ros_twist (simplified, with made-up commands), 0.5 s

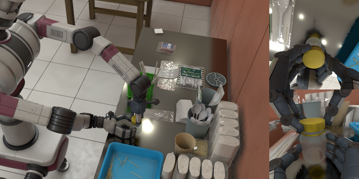R 667 23 37, 98 17 -10, 17 -99 0, 49, tips 0 -35 144, 23 34 146, 0 33 147, -23 31 147. L 687 26 96, 0 0 -100, 23 -97 -1, 44, tips 0 31 144, 23 -16 146, 0 -30 146, -23 -22 147. Camera 802 -919 1272, -10 69 -72, 98 19 5

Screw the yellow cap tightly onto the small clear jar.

right_twist: {linear: {x: 0.000, y: 0.000, z: 0.000}, angular: {x: 0.00, y: 0.00, z: 0.00}}
right_gripper: {position: 0.035}
right_thumb: {thumb_x: 0.000, thumb_y: 0.000, thumb_z: 0.000}
right_index: {index_x: 0.000, index_y: 0.000, index_z: 0.000}
right_middle: {middle_x: 0.000, middle_y: 0.000, middle_z: 0.000}
right_ring: {ring_x: 0.000, ring_y: 0.000, ring_z: 0.000}
left_twist: {linear: {x: 0.000, y: -0.002, z: -0.001}, angular: {x: 0.00, y: 0.00, z: -1.93}}
left_gripper: {position: 0.029}
left_thumb: {thumb_x: 0.000, thumb_y: 0.000, thumb_z: 0.000}
left_index: {index_x: 0.000, index_y: 0.000, index_z: 0.000}
left_middle: {middle_x: 0.000, middle_y: 0.000, middle_z: 0.000}
left_ring: {ring_x: 0.000, ring_y: 0.000, ring_z: 0.000}
